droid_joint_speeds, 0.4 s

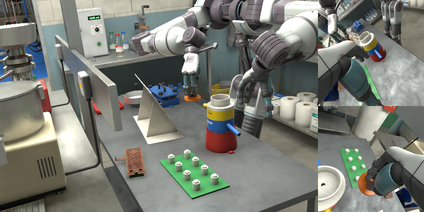R joints 86 5 -86 113 42 -82 63, 469 311 277, 1 0 -100, 73 68 1, 1, tips 21 49 153, 33 68 154, 9 74 154. L joints 117 93 -109 84 125 -97 -108, 425 682 305, 0 0 -100, 17 99 0, 119, tips 21 22 147, 30 -137 149, 5 -138 150. Torso joints 543. Base. Camera 1121 1533 716, -35 -88 -34, -91 40 -9

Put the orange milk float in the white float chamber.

[0.08, -0.13, 0.04, 0.11, 0.27, 0.17, -0.39, 1.00, 0.000, 0.000, 0.000, 0.000, 0.000, 0.000, 0.000, 0.000, 0.000, -0.01, 0.00, -0.01, 0.00, 0.00, 0.00, 0.00, 0.00, 0.000, 0.000, 0.000, 0.000, 0.000, 0.000, 0.000, 0.000, 0.000, 0.002, 0.000, 0.000, 0.000]
